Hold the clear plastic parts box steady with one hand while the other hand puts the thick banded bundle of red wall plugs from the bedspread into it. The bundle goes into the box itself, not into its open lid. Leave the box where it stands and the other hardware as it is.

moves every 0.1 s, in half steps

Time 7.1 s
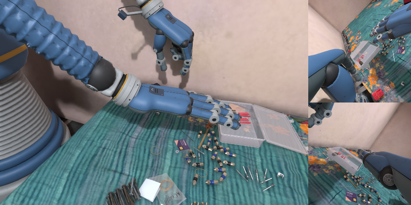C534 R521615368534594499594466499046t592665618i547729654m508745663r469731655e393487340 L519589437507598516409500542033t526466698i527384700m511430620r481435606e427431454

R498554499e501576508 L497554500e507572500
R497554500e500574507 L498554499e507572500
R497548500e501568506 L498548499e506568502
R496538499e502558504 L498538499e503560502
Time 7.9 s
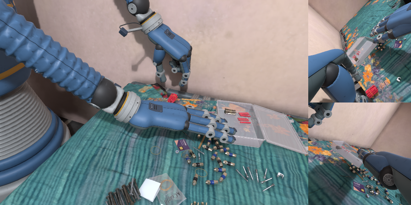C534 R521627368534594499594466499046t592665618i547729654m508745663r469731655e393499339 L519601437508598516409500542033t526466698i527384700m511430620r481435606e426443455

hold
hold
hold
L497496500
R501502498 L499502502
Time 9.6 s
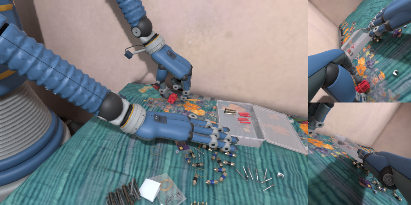C534 R525637368535594499594465499046t592665618i547730653m508745663r469731655e392512344 L522621437507599516408500540022t526458698i528391700m511430620r481435606e432461452

Ri500499502 Lt500496500i500505500
Ri500498502 Lt500496500i500505500
Lt500496500i501506500
Ri500497502 Lt500495500i501506500
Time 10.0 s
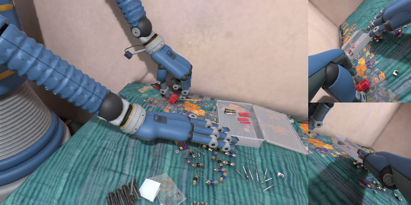C534 R525637368535594500594465499046t592665618i547730653m508745663r469731655e392512344 L522621437507598516408501540015t527454698i528395700m511430620r481435606e432461451

Lt500496500i501506500
Ri499497503 Lt500499499i500504499
Lt500494498i501508498m500500497r500500498
Ri499497504 Lt501489497i502512496m500501495r500500495
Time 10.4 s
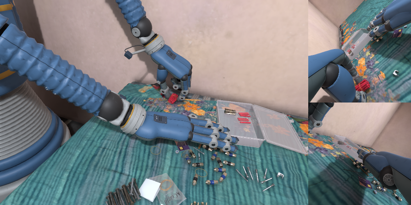C534 R525637368535594500594465499046t592665618i547730653m508745663r469731655e392512344 L522621437508598516408501539013t526453698i528398700m511430618r481435605e432461451

Ri499496505 Lt501487497i502513497m500501495
Lt501487497m500500495r500500495
Lm500500495r500500495
Lm500500495r500499495
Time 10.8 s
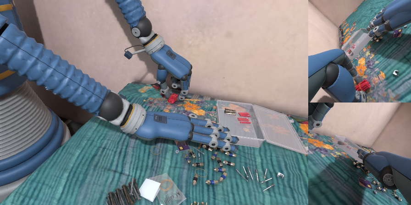C534 R525637368535594500594465499046t592665618i547729654m508745663r469731655e392512344 L522621437508598516408501539012t526453698i529399700m511431611r481435598e432461451

Lm500500495r500499496
Lm500500495r500499496
Lm500500495r500499496
L497496500m500500495r500499496
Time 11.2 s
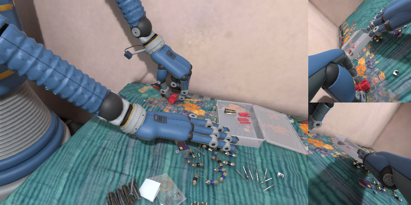C534 R525637368535594500594465499046t592665618i547729654m508745663r469731655e392512344 L522621437508598516408501539012t526453698i529399700m511430605r481434592e432461451

L497482500
L498462499m500498498r500498498
L501430496501502498500t501489497i501510497m500498498
Ri500497505 L504406491502508494500t501490498i501509498m500498499r500498499
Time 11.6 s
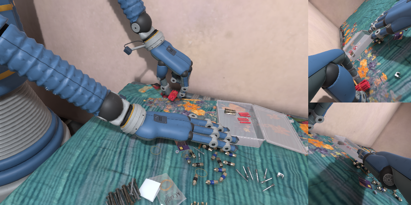C534 R525637368535593500593465499046t592665618i547729654m508745663r469731655e392512343 L522615437508598516408501540013t526453698i529398700m511429601r481431590e431458452

L508404481504518488500t501489497i501510497
R495500497i500497504 L511418474507528480500t502487497i502511497
L515444469507536476500i502512497
Ri500496504 L516464467508538474500
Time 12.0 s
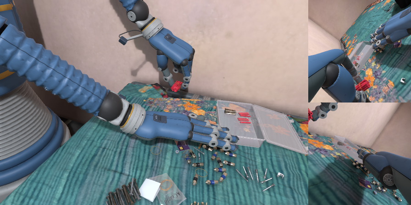C534 R525636368536593500593464499045t592665618i547728657m508745663r469731655e392512343 L524603433521596517416509554013t527453698i529398700m511428601r481431590e427449452

Ri500498502 L516478467509540472500
Ri500499500 L517484465508540471500
L517488465508540471500
Ri500500498 L518488467508540471500
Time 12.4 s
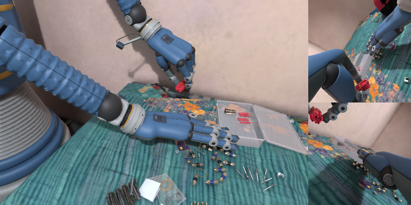C534 R525636368537593500593463499044t592665618i547726658m508745663r469731655e392513343 L529600428540591515432518571013t527452698i529398700m511428601r481431590e426451450

Ri500501498 L521488466508540471500
Ri500501497 L523488467509540472500e532536525
Ri500501496 L528490463509542472500e538536536
Ri500503494 L535488464511542474500e536540532
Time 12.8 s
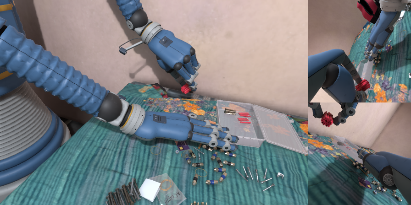C534 R525637368536593500593464499046t592665618i547729654m508745663r469731655e392513343 L534599422556582509454522586013t527452698i529398700m511428601r481431590e429454451

Ri500503494 L545488460512542476500
Ri499500497 L553488456515540479500
Ri499500499 L569488450519540479500
Ri499499500 L582490445523538482500
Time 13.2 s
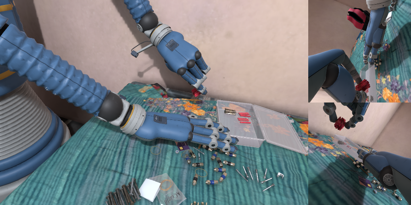C534 R525637368535594499594465499046t592665618i547731649m508745663r469731655e392512344 L544597414566575502477518596013t527452698i529398700m511428601r481431590e432460453

Ri500499501 L597492441525534488500
Ri500499503 L609492442527528492500e535596520
Ri500499503 L607492448528522495500e523610502
Ri500498504 L597494455525516496500e519624494
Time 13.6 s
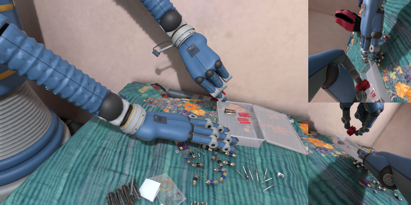C534 R525637368535594499594465499046t592665618i547730651m508745663r469731655e392512344 L561598405569573503493502600013t527452698i529398700m511428601r481431590e437471455

L581502461521512495500e517634497
Ri500500501 L562520467513510495500
Ri500499501 L543534477509506494500
Ri500498503 L525538486
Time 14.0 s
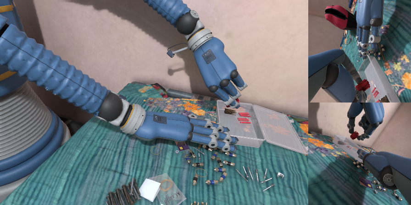C534 R525637368535594499594465499046t592665618i547730652m508745663r469731655e392512343 L571602401569573507499492600013t527452698i529398700m511428601r481431590e438489455

Ri500497504 L510532492
Ri500497504 L501518496499500494500
hold
Lt501490498i501510498
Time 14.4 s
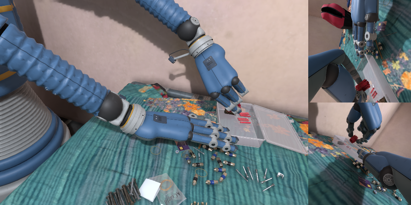C534 R525637368535593500593465499046t592665618i547729654m508745663r469731655e392512343 L572605400570571507499492600013t527452698i529398700m511428601r481431590e439496455

Ri500497503 Lt501494499i500506499
Li500505499r500500501
Lt501494499m500500501r500501501
Ri500498503 L492500504498502499500i501506498
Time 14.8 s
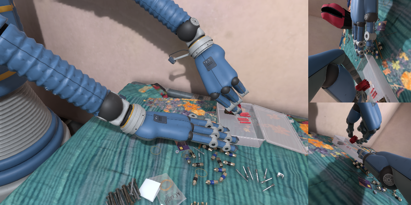C534 R525637368536593500593464499046t592665618i547729654m508745663r469731655e392512343 L572605400570571507499492600014t527453698i528397700m511428602r481431590e439496456

Ri499497504 L486512502497504500500
Ri499498504 L482528502497508500500
L480538501496508502500
Ri500499501 L483542500r500500501
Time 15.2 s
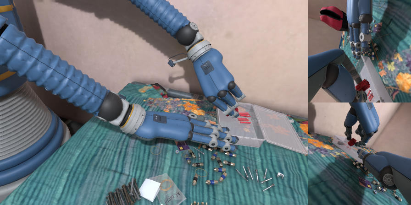C534 R525636368536593500593464499046t592665618i547729655m508745663r469731655e392512343 L571610399570572503502493600014t527453698i528398700m511428602r481432591e439500457

Ri500498503 L484538501497504500500t501492498i501507498
Ri500498502 L487532501t501491498i501508498r500499500
Ri500499500 L489522502498502499500t500493498i500506499m500500499r500499499
Ri500501498 L491514503t500494499r500500499
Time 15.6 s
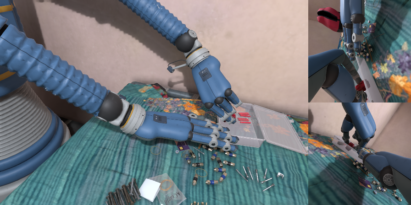C534 R525637368536593500593464499046t592665618i547729654m508745663r469731655e392512343 L570616399570572502504494600014t527453698i528397700m511428602r481431591e440506459

Ri500499500 Li501506499m500500501
Ri500497502 L492500504t500496499i500504499m500500501
Lt500499500i500501500
Ri499496504 Lt500501500i500499500r500499500
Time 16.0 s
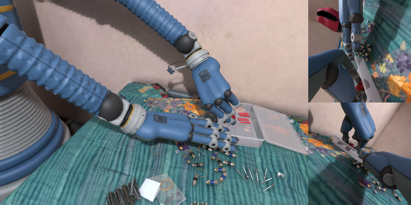C534 R525637368535594500594465499046t592665618i547729653m508745663r469731655e392512343 L570617399570572501504495600015t527453698i528397700m511428602r481431590e440508460

Lt501502500i500498500
Ri499496505 Lt501503500i500496500m500500499
Lt500503500
Ri499496505 Lm500500503r500502505
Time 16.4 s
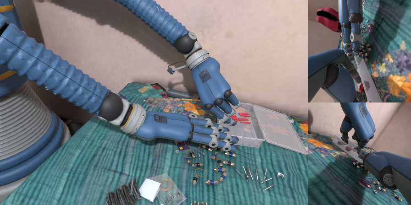C534 R525637368535594499594465499046t592665618i547729654m508745663r469731655e392512343 L570618399570572501504495600020t527457698i528393700m511428601r481430590e440508460

Ri499496505 Lm500502511r500502508
Lm500502511r500502508
Lt499501500m500500505r500501508
Ri499497504 Lm500500504r500502507
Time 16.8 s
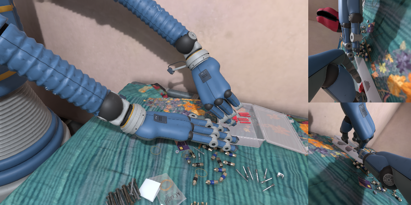C534 R525636368536593500593464499045t592665618i547728654m508745663r469731655e392512343 L570618399570572501504495600021t527458698i528392700m511430612r481433602e440508460

L491494503r500502506
Lm500500504
Lm499500504
Ri499497503
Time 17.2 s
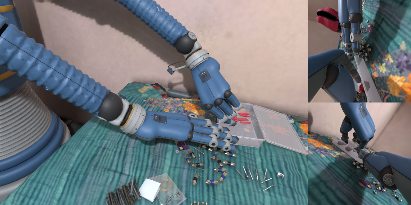C534 R525636368536593500593464499046t592665618i547729655m508745663r469731655e392512343 L570618399570572501504495600021t527458698i528392700m511430617r482435606e440508460

Lm500500503
hold
Ri499498503
hold
L492492504
